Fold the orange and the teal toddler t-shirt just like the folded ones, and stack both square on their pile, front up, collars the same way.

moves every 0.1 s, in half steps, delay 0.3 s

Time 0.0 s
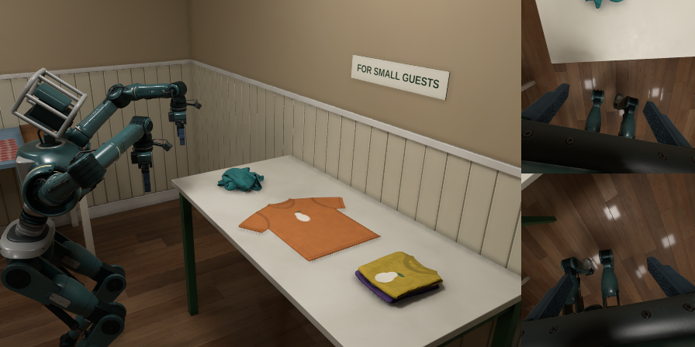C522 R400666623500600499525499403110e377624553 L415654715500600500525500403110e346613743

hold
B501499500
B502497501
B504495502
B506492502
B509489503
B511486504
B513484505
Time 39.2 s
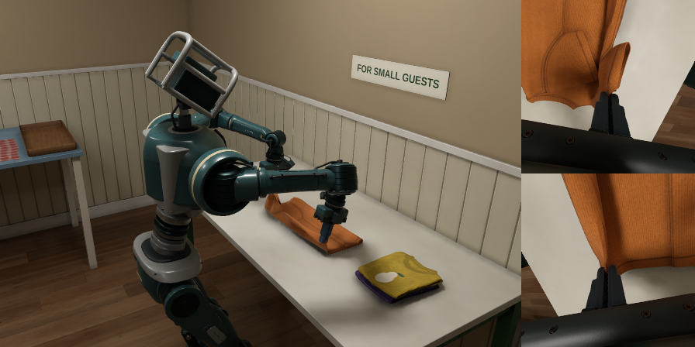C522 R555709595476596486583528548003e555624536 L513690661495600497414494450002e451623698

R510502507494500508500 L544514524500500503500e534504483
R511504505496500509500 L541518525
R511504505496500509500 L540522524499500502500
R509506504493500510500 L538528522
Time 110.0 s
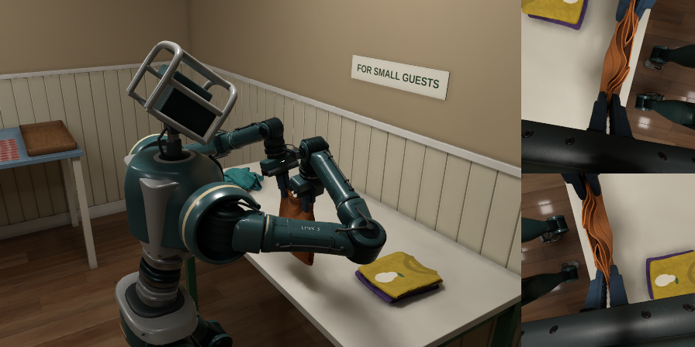C522 R535655552499596527585486550006e561634472 L521654576524596486415514450006e466633634

B536469500
B532472500
B529475500
B526478500
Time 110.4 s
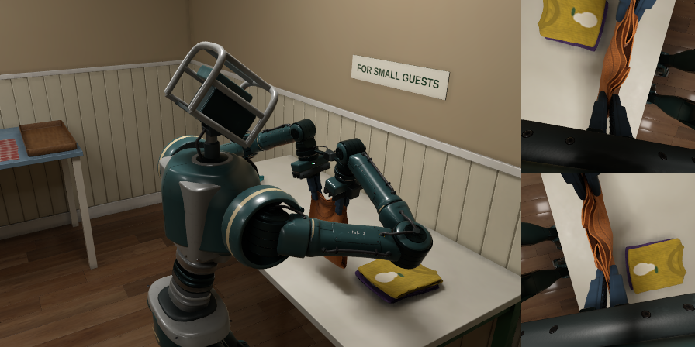C522 R559655548499596527585486550006e584634468 L545654571524596486415514450006e489633630

B522481500
B518485500
B513489500
B509493500
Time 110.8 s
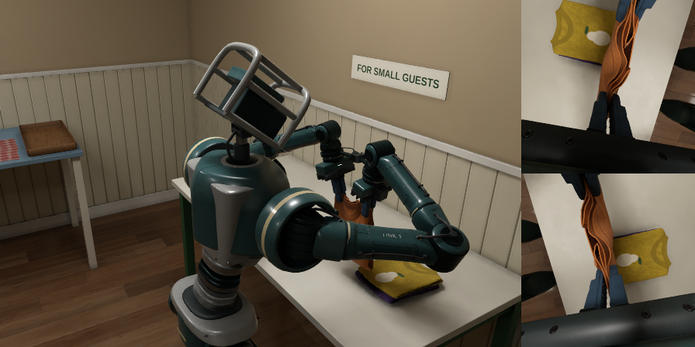C522 R579655544499596527585486550006e602634465 L565654568524596486415514450006e506633627

B504496500
hold
hold
hold
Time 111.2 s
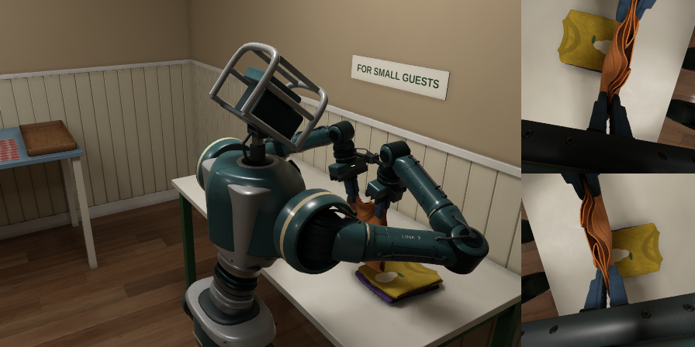C522 R587655543499596527585487550006e610634463 L573654566524596486415514450006e514633625

R500500500
hold
hold
hold
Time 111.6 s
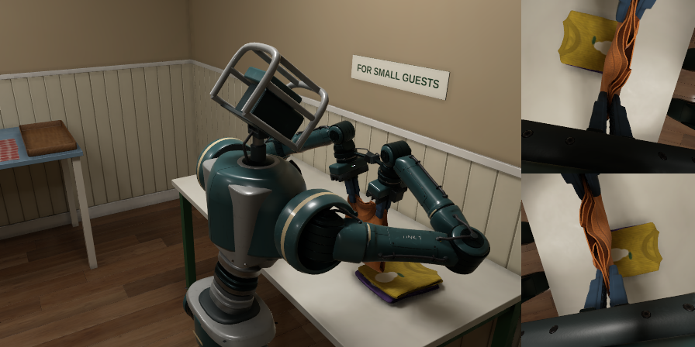C522 R587655543499596527585486550006e610634463 L573654566524596486415514450006e515633625

hold
hold
hold
hold
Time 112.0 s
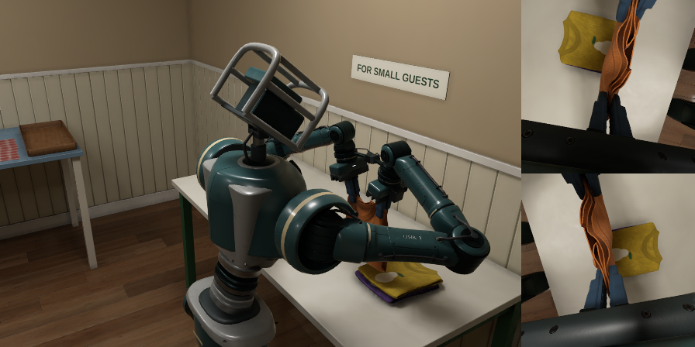C522 R587655543499596527585486550006e610634463 L573654566524596486415514450006e515633625

hold
hold
R504502491 L504502491
R510506480499500502500 L510506480499500502500
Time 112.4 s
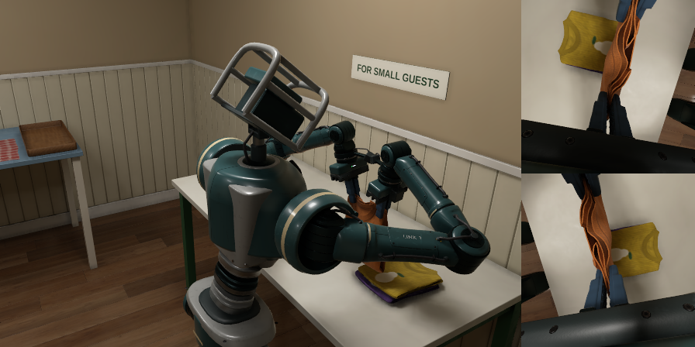C522 R587655543499596527585486550006e610634463 L573654566524596486415514450006e515633625

R515508466 L516508467
R518510458498502503500 L520510462498502503500
R519510457 L520512458
R518512458 L519512460499502502500
